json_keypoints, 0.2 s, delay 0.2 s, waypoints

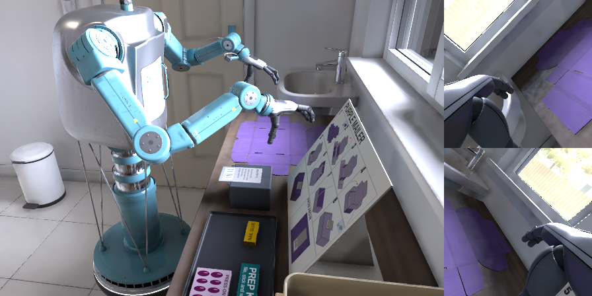R 614 -114 134, 29 18 -94, 80 50 34, 96, tips 15 -27 115, 21 117 117, 4 119 117. L 487 368 131, 15 -3 -99, -98 11 -15, 96, tips 15 24 116, 21 -118 116, 4 -119 117. Base. Camera 582 -1105 586, -16 87 -46, 99 17 -4
{"right": {"points": [579.8, -135.9, 246.9, 568.3, -143.0, 114.4, 660.6, -85.0, 154.0], "thumb": [15.1, -27.1, 114.6], "index": [21.1, 117.4, 117.2], "middle": [4.0, 119.2, 117.4]}, "left": {"points": [469.3, 371.6, 249.3, 429.8, 374.7, 122.0, 543.8, 361.6, 139.2], "thumb": [15.4, 23.7, 116.3], "index": [21.0, -117.6, 116.1], "middle": [4.0, -119.0, 116.5]}, "base": [0.0, 0.0, 0.000]}

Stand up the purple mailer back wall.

{"right": {"points": [591.3, -129.5, 225.8, 581.9, -137.4, 93.1, 673.2, -78.6, 133.8], "thumb": [15.0, -14.7, 121.6], "index": [21.1, 102.9, 125.2], "middle": [4.0, 106.4, 125.2]}, "left": {"points": [515.2, 344.2, 230.4, 486.1, 347.8, 100.4, 597.5, 328.9, 126.7], "thumb": [15.3, 13.8, 122.3], "index": [21.0, -104.0, 124.8], "middle": [4.0, -104.5, 125.5]}, "base": [0.0, -0.6, 0.000]}
